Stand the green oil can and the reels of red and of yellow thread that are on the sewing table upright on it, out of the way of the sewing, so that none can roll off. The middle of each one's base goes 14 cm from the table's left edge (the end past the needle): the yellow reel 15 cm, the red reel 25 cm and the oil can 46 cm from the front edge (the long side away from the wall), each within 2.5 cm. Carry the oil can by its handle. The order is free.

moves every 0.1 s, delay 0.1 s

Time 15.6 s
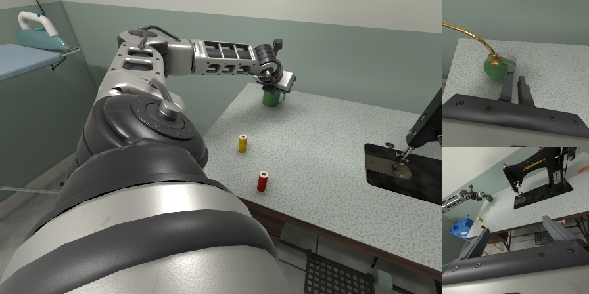C541 R590547244515539591593525474110e570581149 L552582419548565558577501436012e462533354

L483470457498515502500
L482474455499516502500e465478480
L482479453499516502500
L481486453498517503500
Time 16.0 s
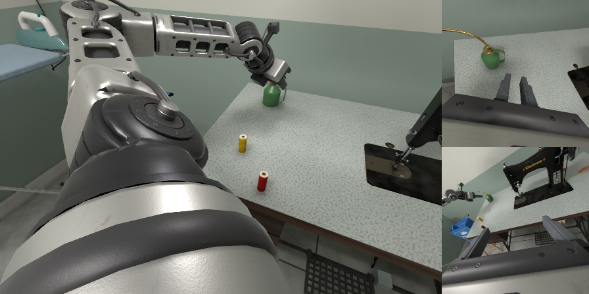C541 R590547244515539591593525474110e570581150 L544569401557568546561502421036e447522347

L481491452498519503500
L480496450498520503500
L479500449498519502500e472496473
L479503449499519502500e475503474
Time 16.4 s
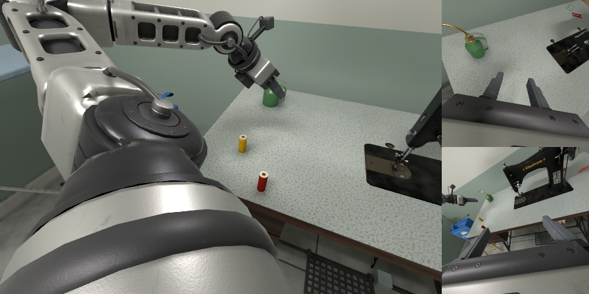C541 R590547244515539591593525474110e569581149 L535565380564571529539503408050e434515336

L480507451499519503500
L480513452498517503500
L479519453498515502500
L480525455499513501500
